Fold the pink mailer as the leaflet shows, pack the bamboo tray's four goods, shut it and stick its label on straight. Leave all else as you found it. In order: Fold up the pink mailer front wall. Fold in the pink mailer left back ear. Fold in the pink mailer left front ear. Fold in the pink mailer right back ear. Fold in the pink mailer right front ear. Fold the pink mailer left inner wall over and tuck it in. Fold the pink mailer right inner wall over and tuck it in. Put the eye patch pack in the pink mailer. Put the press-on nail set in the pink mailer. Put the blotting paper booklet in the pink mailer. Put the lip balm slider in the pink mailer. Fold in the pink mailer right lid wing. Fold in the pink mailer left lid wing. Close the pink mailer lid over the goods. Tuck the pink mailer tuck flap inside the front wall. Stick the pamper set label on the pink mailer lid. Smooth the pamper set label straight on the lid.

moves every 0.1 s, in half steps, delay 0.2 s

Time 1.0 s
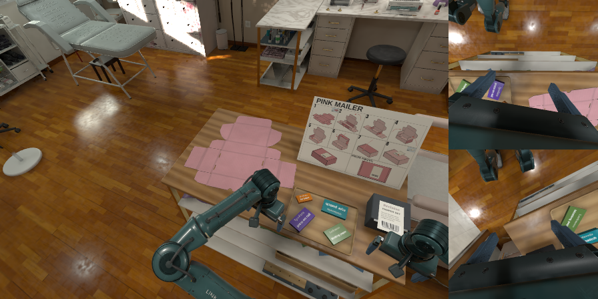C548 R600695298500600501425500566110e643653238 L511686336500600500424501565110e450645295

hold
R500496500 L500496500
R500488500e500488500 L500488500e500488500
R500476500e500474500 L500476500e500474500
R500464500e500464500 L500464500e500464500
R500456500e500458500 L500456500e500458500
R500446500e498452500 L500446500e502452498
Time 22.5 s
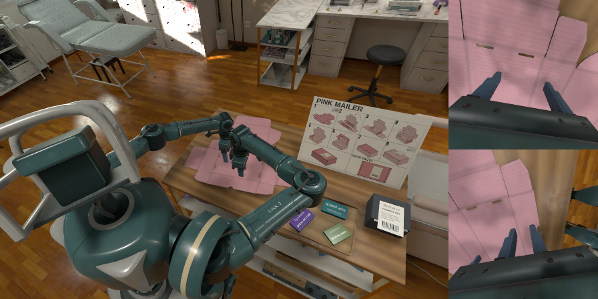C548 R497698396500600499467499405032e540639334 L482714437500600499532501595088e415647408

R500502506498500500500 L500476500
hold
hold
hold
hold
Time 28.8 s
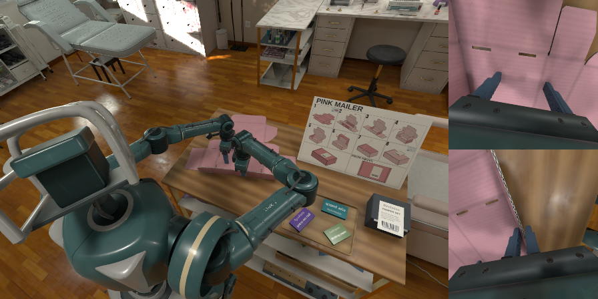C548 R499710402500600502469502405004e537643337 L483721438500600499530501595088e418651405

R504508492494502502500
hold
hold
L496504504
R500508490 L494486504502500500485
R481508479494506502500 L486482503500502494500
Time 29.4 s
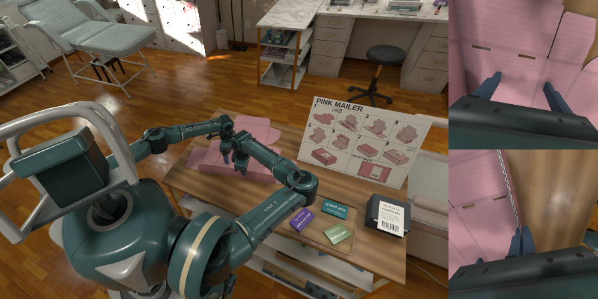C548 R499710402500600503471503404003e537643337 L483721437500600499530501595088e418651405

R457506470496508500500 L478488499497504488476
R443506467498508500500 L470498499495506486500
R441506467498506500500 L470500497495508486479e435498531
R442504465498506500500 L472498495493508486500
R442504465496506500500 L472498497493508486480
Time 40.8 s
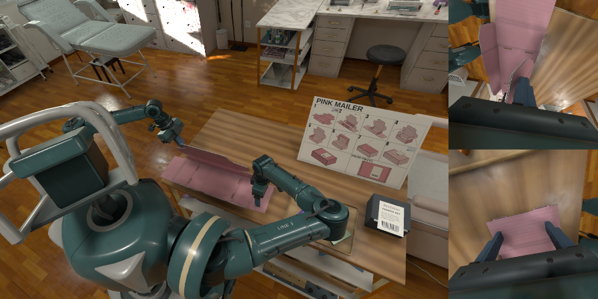C548 R516720378500600501454501411087e549644314 L434686417537591482546499589000e341639414

L480546459
L496512492
L519470533
L537440566
L550434588e555476529
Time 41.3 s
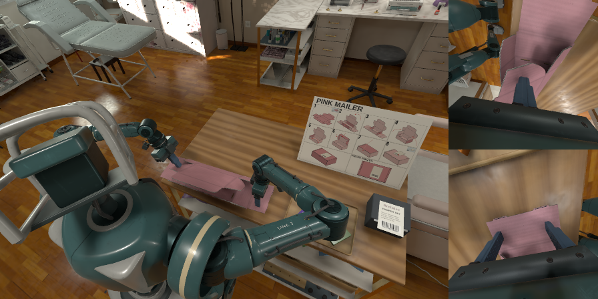C548 R516720378500600501454501411087e549644314 L429694408536591481546500589000e335642410

L554448595500500502500e563474529
L555466601
L557484605502500500500
L561500611508496496500
L561516613516492493500
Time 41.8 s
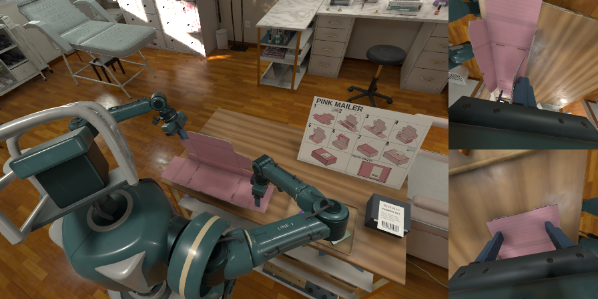C548 R516720378500600501454501411087e549644314 L442680431536591481546500589000e350637417

L561532611523488489500e556508507
L555540603525488487500
L535528568518492491500
hold
L504504506
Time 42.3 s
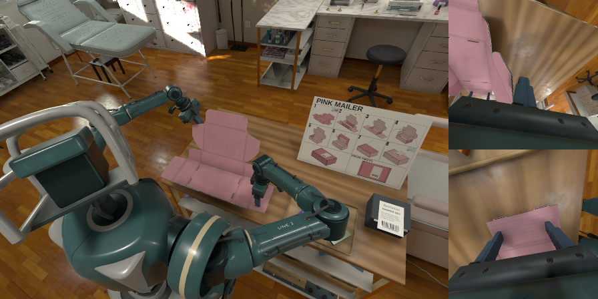C548 R516720378500600501454501411087e549644314 L456686459544590498539483591000e369640421

hold
hold
hold
L504504504
L506506506
hold
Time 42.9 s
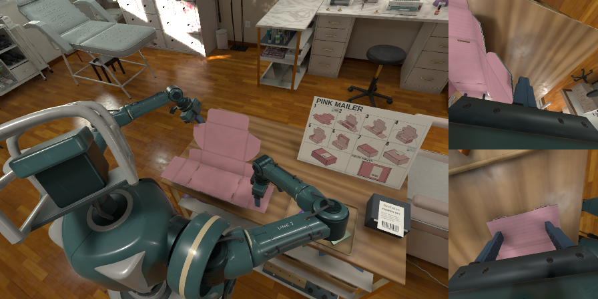C548 R516720378500600501454501411087e549644314 L457686460545589500538481591000e369640421

hold
hold
R486492501498502502494 L469504527492502496500
R470464507498502502487 L438508551486504491500
R439460525 L424518549482506489500
R416480538500500500491 L433528527482506491500
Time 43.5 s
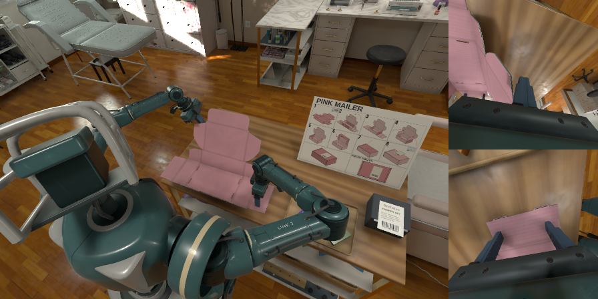C548 R514719378500600500454500411082e549643315 L453687464547588496538484591000e367642420

R406496544e462500584 L448552498484506491500
R406500546500500500492e456502584 L459572472484506489500
R406500544 L462582458484506489500
R410504540 L464582454484506489500e465538486
R430518533 L468582454484506491500e471538483
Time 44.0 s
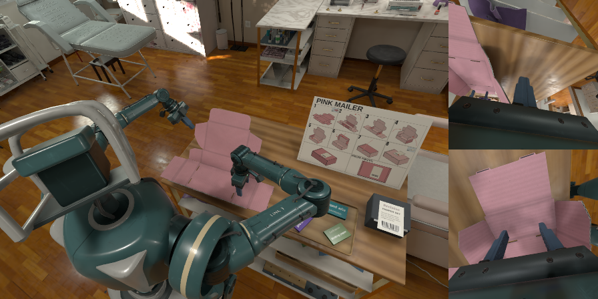C548 R494715387500600500453500411060e541643331 L439697466554582482542492590000e361649419

R453532524 L470578459484506491500e479540481
R477536511 L479550473
R494530504 L492516490496500498500
R500518500
hold
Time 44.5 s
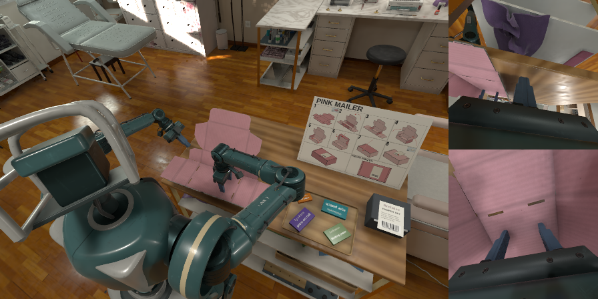C548 R478720395500600500453500412060e530648344 L430716455559575470546500589000e353659414

hold
hold
L500502502
hold
hold
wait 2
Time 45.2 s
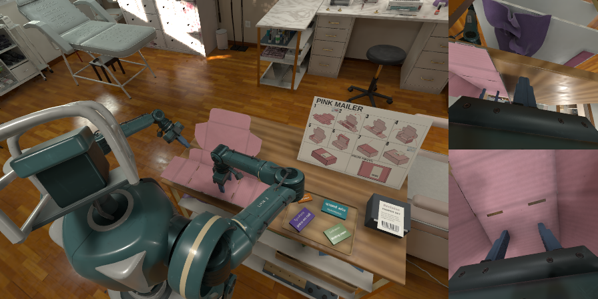C548 R478720395500600501453501412060e530648344 L430716455559574470546500589000e353659414

hold
L500500502
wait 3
L531512479500498500500
L556518457500494500500
L543504444
L509480444500496500500
L491462440504496504500
L497456430508498508500
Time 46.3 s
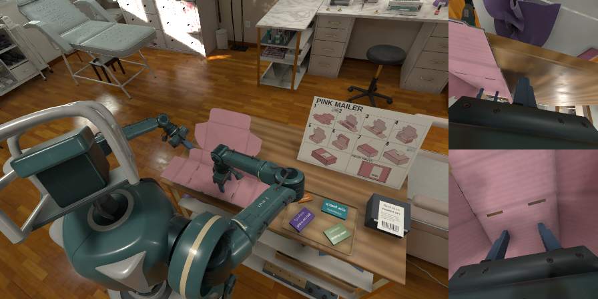C548 R478720395500600501453501412060e530648344 L438717446560575472543500590000e349660413

L519460431516494511500e468462499
L539468438521490515500
L558482449527490517500
L572498465533488520500
L581518490533488520500
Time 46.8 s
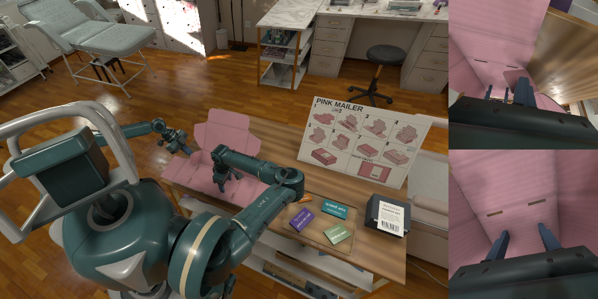C548 R478720395500600501453501412060e530648344 L442707429553584486538491592000e345652413

L576530509531490517500
L547524512520494509500
L512506503506498502500
L473488485492502498500
L448472462482504497500
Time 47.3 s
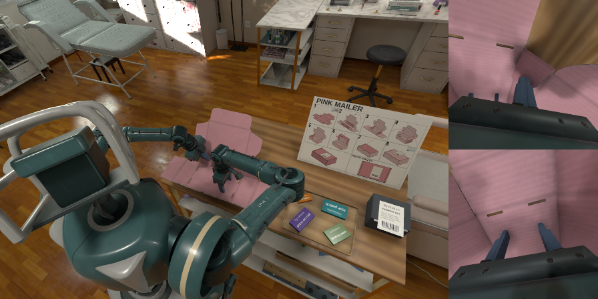C548 R478720395500600501453501412060e530648344 L459711427540591512533474591000e362652418

L439470437482506501500e440478491
L442472419488506507500
L434478421489506514500
L421482432489504516500
L408486444489504514500
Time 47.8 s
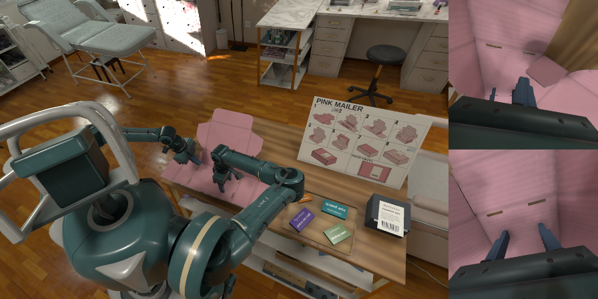C548 R478720395500600501453501412060e530648344 L445704412539592500537485592000e348648416

L400490449489506514500
L400498451489506514500
L408510452489504512500
L434542459
L463568474
